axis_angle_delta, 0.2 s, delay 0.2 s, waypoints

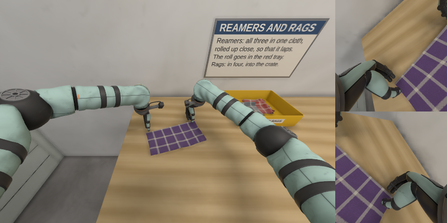R 648 -122 41, -34 -6 -94, 90 27 -34, 24, tips 13 21 105, 18 58 105, 3 58 105. L 586 95 47, -38 -11 -92, -89 -22 39, 24, tips 12 -20 104, 17 -58 105, 4 -57 105. Base. Head 0 30. Camera 175 0 490, 77 0 -64, 0 -100 0

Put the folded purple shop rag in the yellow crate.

right position: -0.5 -0.5 3.0; rotation: 0.30 -0.72 -0.63 10.6; gripper: 2.4; thumb: 0.0 0.0 0.0; index: 0.0 0.0 0.1; middle: 0.0 0.0 0.0
left position: 0.0 0.0 2.4; rotation: -0.05 -0.71 -0.70 9.5; gripper: 2.5; thumb: 0.1 0.1 0.1; index: 0.0 0.0 0.0; middle: 0.0 -0.1 0.0
base: 0.0 0.0 0.0
head: 0.0 -0.1
